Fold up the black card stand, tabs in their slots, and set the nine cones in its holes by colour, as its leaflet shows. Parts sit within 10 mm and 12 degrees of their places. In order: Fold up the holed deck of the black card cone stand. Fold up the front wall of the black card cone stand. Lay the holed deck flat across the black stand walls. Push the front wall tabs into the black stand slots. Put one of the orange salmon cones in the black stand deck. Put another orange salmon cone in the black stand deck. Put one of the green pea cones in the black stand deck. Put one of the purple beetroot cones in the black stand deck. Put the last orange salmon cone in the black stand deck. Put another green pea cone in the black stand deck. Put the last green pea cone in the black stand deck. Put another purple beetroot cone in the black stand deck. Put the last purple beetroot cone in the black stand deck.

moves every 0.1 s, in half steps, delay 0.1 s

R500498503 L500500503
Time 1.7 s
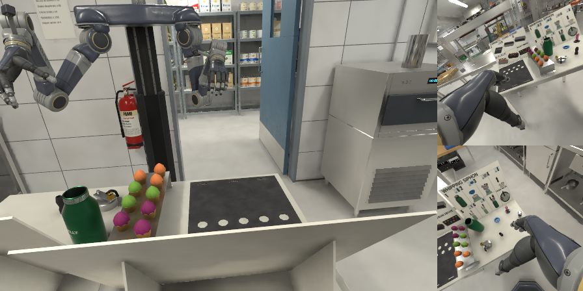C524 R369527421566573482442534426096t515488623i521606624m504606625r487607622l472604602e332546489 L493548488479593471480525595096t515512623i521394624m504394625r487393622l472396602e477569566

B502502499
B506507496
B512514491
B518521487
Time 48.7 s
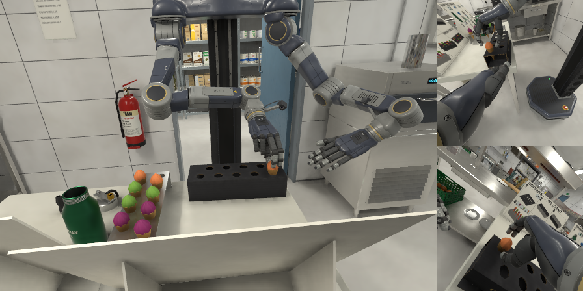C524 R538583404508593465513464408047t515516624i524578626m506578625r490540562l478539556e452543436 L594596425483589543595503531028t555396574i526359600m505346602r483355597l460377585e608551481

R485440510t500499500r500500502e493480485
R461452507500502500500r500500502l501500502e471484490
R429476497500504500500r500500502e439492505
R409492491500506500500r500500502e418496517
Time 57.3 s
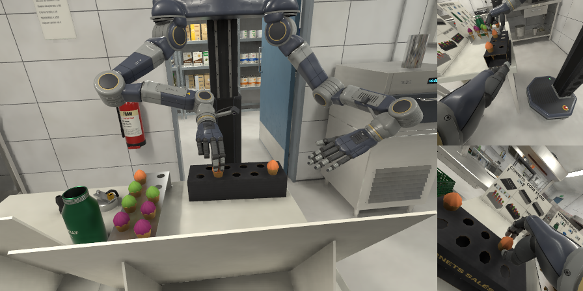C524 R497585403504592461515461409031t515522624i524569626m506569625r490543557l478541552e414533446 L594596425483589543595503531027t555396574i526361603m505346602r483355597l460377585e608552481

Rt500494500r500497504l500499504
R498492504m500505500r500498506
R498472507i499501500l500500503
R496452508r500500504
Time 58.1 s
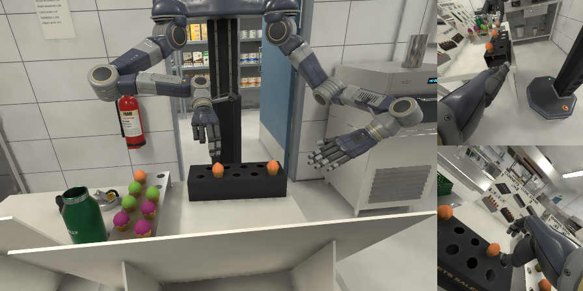C524 R495574404504592461514461409048t515515624i523578626m506578625r490540565l478540558e411528445 L594596425483589543595503531028t555396574i526360601m505346602r483355597l460377585e608551481

R419498453502510499500l501499501e444458536
R418502452502510499500e452458536
R418504452502510499500e454462539
R418504452502510499500e463466537
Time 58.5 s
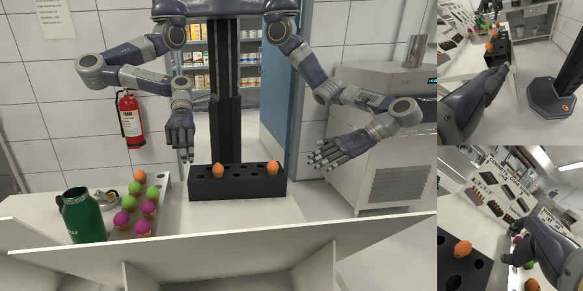C524 R476573392501593462507462408048t515515624i523578626m506578625r490540566l479539559e399519453 L594596425483589543595503531028t555396574i526360601m505346602r483355597l460377585e608551481

R419502453500510497500e470468533
R427502457499508498500
R446502470500506500500
R467500483
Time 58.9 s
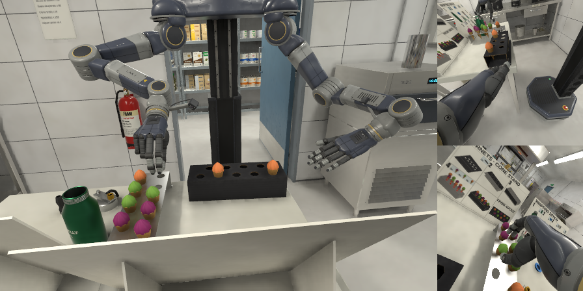C524 R459574382500593463500463407048t515515624i523578626m506578625r490540566l479539559e392513461 L594596425483589543595503531028t555396574i526359601m505346602r483355597l460377585e608551481

R482498491500502500500
R491500495
hold
R498498501
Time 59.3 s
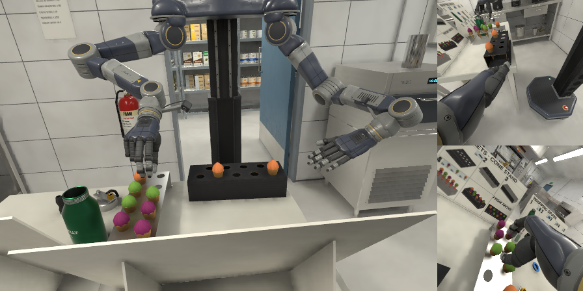C524 R455574380500593463499463407048t515515624i523578626m506578625r490540566l479539559e391511462 L594596425483589543595503531028t555396574i526359601m505346602r483355597l460377585e608551481

hold
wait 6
R502522499
R500544494e512528493
R501548492
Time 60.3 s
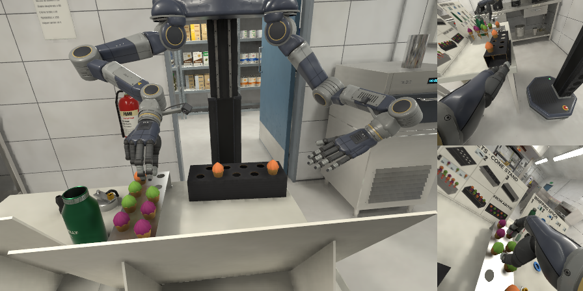C524 R456577379500593463499463407048t515515624i523578626m506578625r490540566l479539559e391513462 L594596426483589543595503531028t555396574i526359601m505346602r483355597l460377585e608551481

R498544491
R500536494
R500524497
R499512498
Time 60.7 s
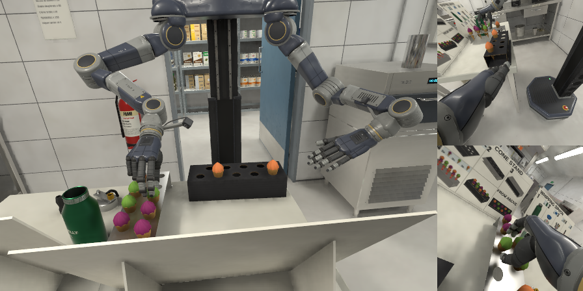C524 R456586377500593463499463407048t515515624i523578626m506578625r490540566l479539559e394520462 L594596425483589543595503531028t555396574i526359601m505346602r483355597l460377585e608551481

hold
hold
Rt500504500i500495500m500496500
Rt500512500i500487500m500488500
Rt500512500i500487500m500488500
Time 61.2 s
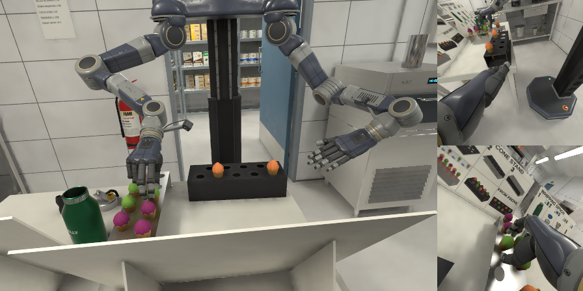C524 R455587377500593463499463407047t515516624i523577626m506577625r490540566l479539559e394521462 L594596425483589543595503531028t555396574i526359600m505346602r483355597l460377585e608551481

Rt500510500i500493500m500495500
Rt501500500i500498499
Rt501503499i500495499m500498499
R500498503t501506498i500493498m500495498r500500497l500500498
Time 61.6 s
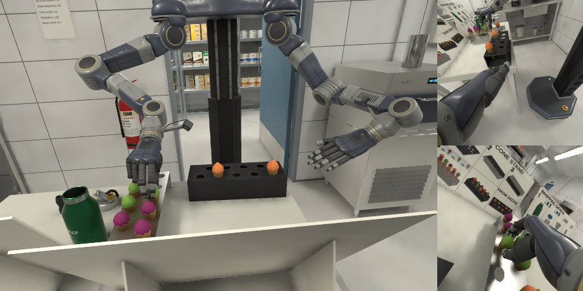C524 R455587377500593463499463407029t515525625i524569626m506569626r490540566l479539559e394521462 L594596425483589543595503531028t555396574i526359600m505346602r483355597l460377585e608551481

R501486502m500496499
R501470502l501500497e495476491
R500444503i499495499r500500497e490454488
R501422504t501507499l500500498e490444488
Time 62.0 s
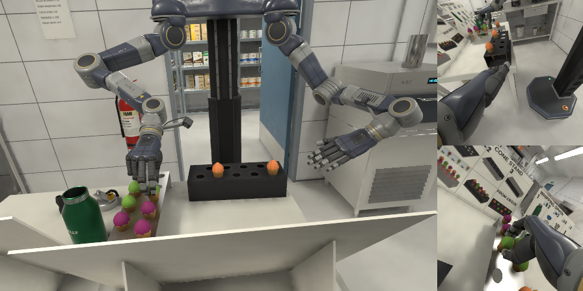C524 R456584377500593463499463407027t515524624i524567625m506567625r491540563l479539557e394518461 L594596425483589543595503531028t555396574i526359600m505346602r483355597l460377585e608551481

R519412510r500500497l500500498e493442482
R541418518500498500500e504454473
R567444527500494500500e517478462
R588472536498494501500t501508498r499501499l500501499e534508448
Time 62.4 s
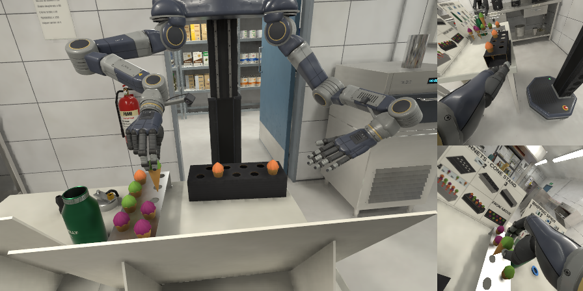C524 R460566379500593463499463407027t515524624i524567626m506567625r491540560l479539555e392507458 L594596426483589543595503531028t555396574i526359600m505346602r483355597l460377585e608551481

R596488540498494501500e548524439
R597490538500494500500r499501499l500501499e555528438
R597490538499492498500r500501499l500501499e563526439
R597490541499492498500e572526439
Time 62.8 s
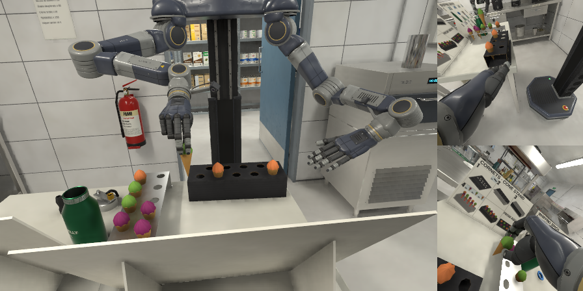C524 R481562387502593463504463407027t515525624i524567626m506567625r490541559l478540554e402510445 L594596425483589543595503531028t555396574i526359600m505346602r483355597l460377585e608551481

R597490541500494500500e583528440
R596490540500494500500i499494499r500501499l500500499e590526445
R596492540498492501500e594522453
R593494539498492501500e597518460
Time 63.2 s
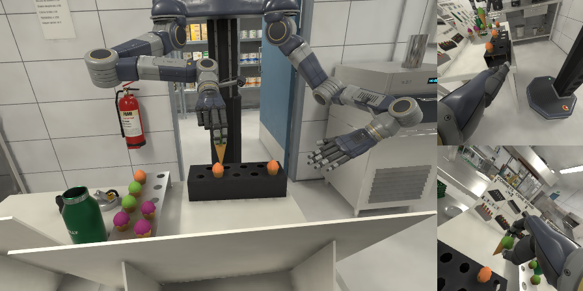C524 R503560395504593462509462408027t515525624i524567626m506567625r490542558l478541553e420516432 L594596425483589543595503531028t555396574i526359600m505346602r483355597l460377585e608551481

R588512536499494498500e592524472
R574530532499494498500e579528486
R544538521e547524497
R513536510e517518504
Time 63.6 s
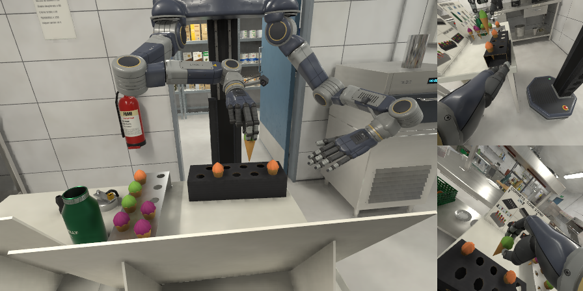C524 R522563402506592462514461409027t515525624i524567626m506567625r490542558l478541552e440521426 L594596425483589543595503531028t555396574i526359600m505346602r483355597l460377585e608552481

R500524503e501510504
R496514501
R496506501
R498502501
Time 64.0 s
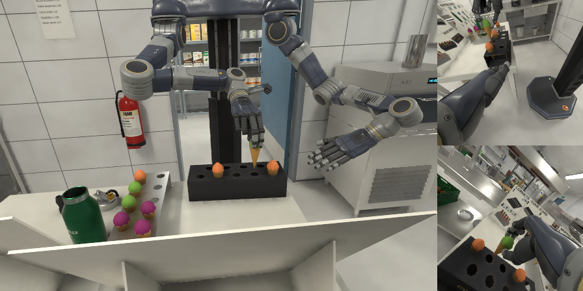C524 R524569403506592462514461409027t515525624i524567626m506567625r490542558l478541552e442524426 L594596425483589543595503531028t555396574i526359600m505346602r483355597l460377585e608551481

hold
hold
hold
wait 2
R497498503 Li500500499
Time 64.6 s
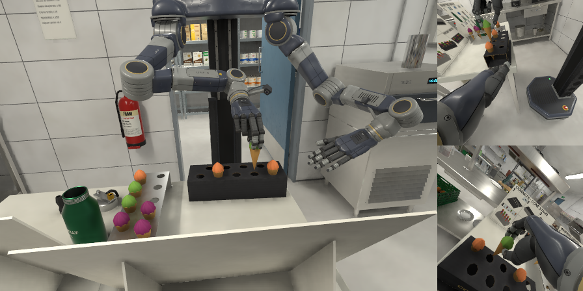C524 R525569403506592462514461409027t515525624i524567626m506567625r490542558l478541552e442524426 L594596425483589543595503531028t555396574i526359600m505346602r483355597l460377585e608551481

hold
R496498501 Li500500499
Li501496495
R497500503
hold
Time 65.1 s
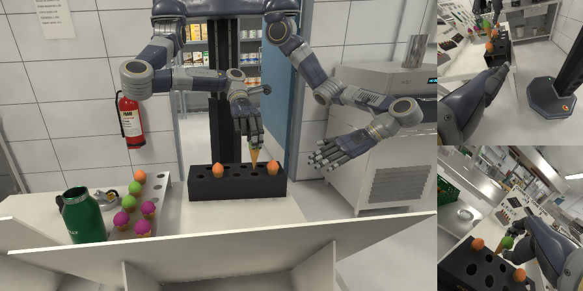C524 R524569403506592462514461409027t515525624i524567626m506567625r490542558l478541552e442524426 L594596425483589543595503531028t555396574i526361602m505346602r483355597l460377585e608551481

R497510503502500499500
R497532503503500497500 Li500497496
R498550501e498520510
R498558501e502520509
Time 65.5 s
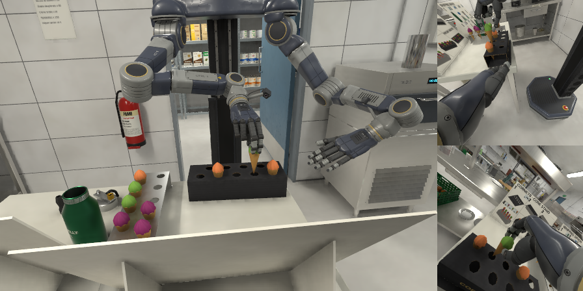C524 R524574403507593463514463408027t515525624i524567626m506567625r490542558l478541552e441526427 L594596425483589543595503531028t555396574i527360601m505346602r483355597l460377585e608551481

R497554503e502518509
R497538503e504514507
R497522503t501504500i499497500m500499500e501508504
R500510503t500499500i500499500m500499500
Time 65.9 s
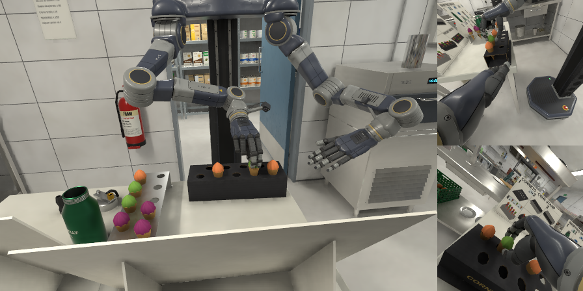C524 R524585403507593463514463408027t515525624i524567626m506567625r490542558l478541552e442530429 L594596425483589543595503531028t555396574i526360601m505346602r483355597l460377585e608551481

R498502501t500498500i500501500m500502500
Rt500497500i500503500m500503500
Rt500497500i500504500m500505500
Rt500493500i500510499m500508500r500500502l500500502
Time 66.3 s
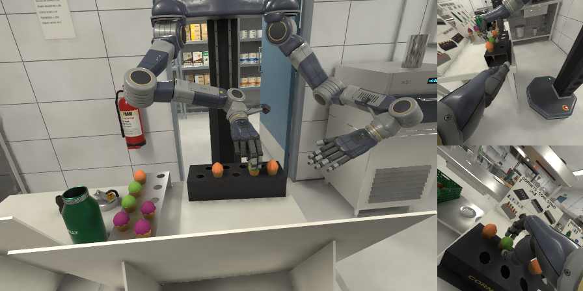C524 R524585403507593463514463408032t515522624i524569626m506569625r490542558l478541552e442531429 L594596425483589543595503531028t555396574i526360601m505346602r483355597l460377585e608551481

Ri500510499m500508500r500500503
R497492503i500507499m500506500r500499504l501498505
R498472507r500500504
R495450509l501499504
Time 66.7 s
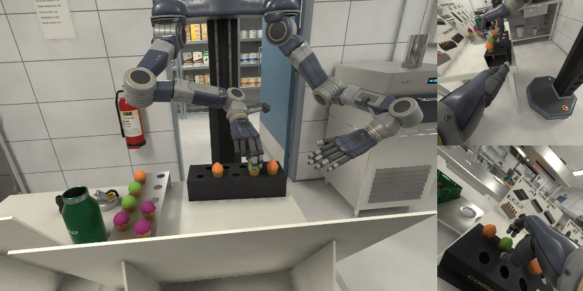C524 R524584403507593463514463408047t514516624i524579625m506577625r490541561l478540556e442530429 L594596425483589543595503531028t555396574i526360601m505346602r483355597l460377585e608551481

R487440506500502500500r500500502e488474489
R472444495r500500502l500500502
R444466474500504500500
R421488456500506500500r500499501e421470514
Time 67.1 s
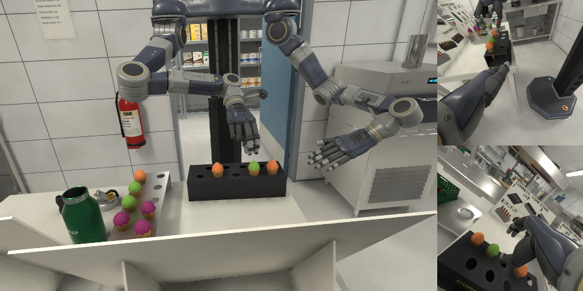C524 R520572403507593463513462408048t515515624i524579625m506578625r490542564l479539559e438526428 L594596426483589543595503531028t555396574i526359601m505346602r483355597l460377585e608551481

R409498448500506500500r500499501e414466522
R408502447500506500500e415466530
R409502448500506500500r500499501e422468534
R409502448498506501500e429466536
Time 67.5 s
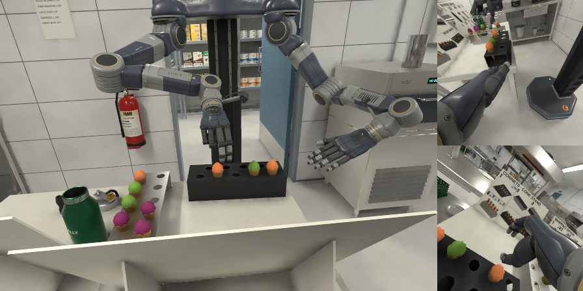C524 R503572392505593463509463408048t515515624i524579625m506578625r490541565l478539559e420519433 L594596425483589543595503531028t555396574i526359601m505346602r483355597l460377585e608551481

R409502448498506501500e437466537
R410502445500506500500e446468538
R410502445500506500500e453472537
R409500448498506501500e460472533
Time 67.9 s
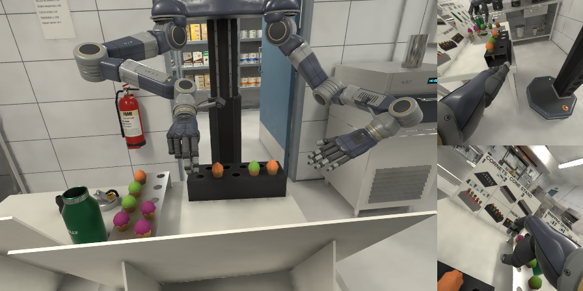C524 R480573379503593463504462407048t515515624i524579625m506578625r490540566l479539559e406512441 L594596425483589543595503531028t555396574i526359601m505346602r483355597l460377585e608551481

R409500448498506501500e468474530
R416500450500506500500e475482526
R438500463500504500500e484484516
R461500478
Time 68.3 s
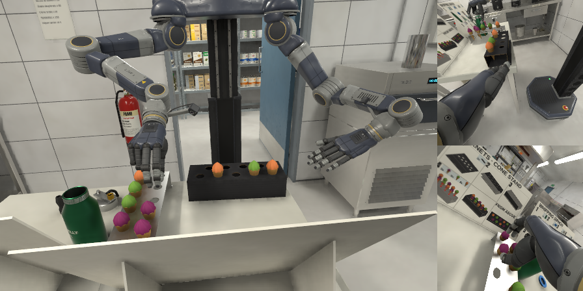C524 R461573367500593462500462407048t514515624i524579625m506578625r490540566l479539559e398506449 L594596425483589543595503531028t555396574i526359601m505346602r483355597l460377585e608551481

R478500490498502501500
R489498496
R494498500
hold
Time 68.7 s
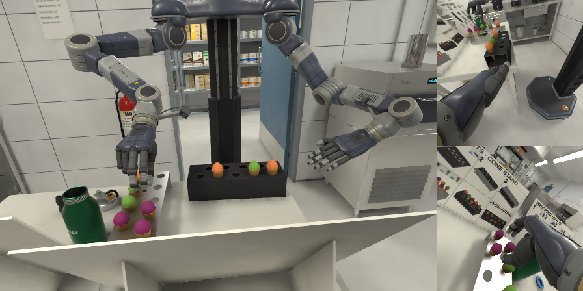C524 R456574365500593462500462407048t515515624i524579625m506578625r490540566l479539559e397505450 L594596425483589543595503531028t555396574i526359601m505346602r483355597l460377585e608551481

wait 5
R501500502
hold
R501498502
hold
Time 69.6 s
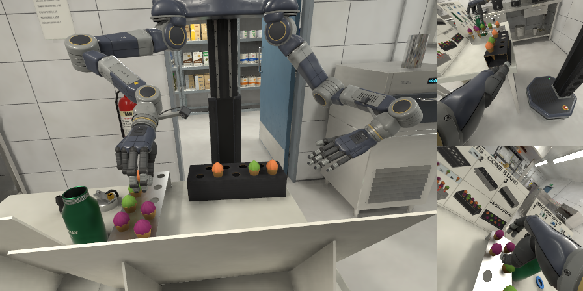C524 R457574365500592462500462408048t515515624i524579625m506578625r490540566l479539559e397505450 L594596425483589543595503531028t555396574i526359600m505346602r483355597l460377585e608551481

hold
R500502503
R499522498
R499542493
R501548492e513536494
